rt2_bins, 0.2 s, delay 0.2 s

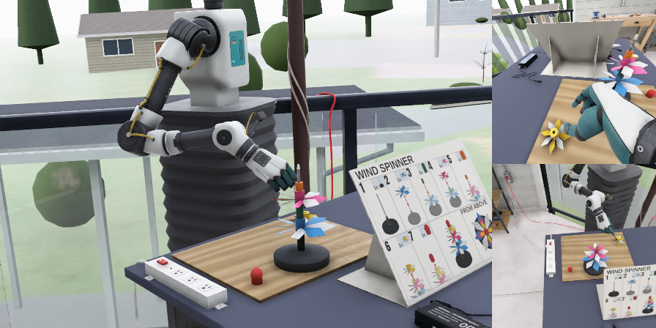R 373 -249 139, 29 55 -78, 89 -47 0, 22, tips 15 21 124, 15 72 125, 6 43 74, -10 40 66, -21 40 59. Base. Camera 1102 -1669 595, -51 83 -24, 86 51 -6

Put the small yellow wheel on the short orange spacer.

0 130 144 106 131 127 149 192 128 128 128 128 129 128 128 128 128 128 128 128 128 128 128 128 128 128
